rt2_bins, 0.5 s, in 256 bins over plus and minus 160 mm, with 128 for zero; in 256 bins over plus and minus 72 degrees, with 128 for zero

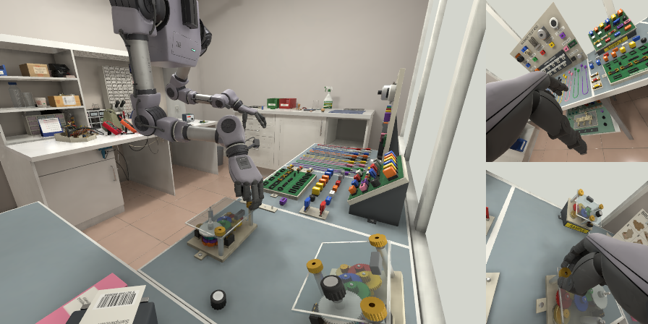R 399 -317 83, 0 0 -100, 62 -79 0, 17, tips 15 31 124, 22 62 125, 5 63 125, -11 40 64, -27 38 57. L 290 320 190, 24 0 -97, -97 0 -24, 96, tips 15 12 123, 26 -105 124, 5 -106 125, -16 -106 122, -40 -102 103. Base. Camera 503 -867 391, -22 92 -31, 97 22 -1

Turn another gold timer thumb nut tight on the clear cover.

0 128 128 128 128 128 91 251 128 132 125 128 126 127 128 124 126 128 128 124 128 128 126 128 128 128 128 128 128 0 128 128 128 128 128 128 128 128 128 128 128 128 128 128 128 128 128 128
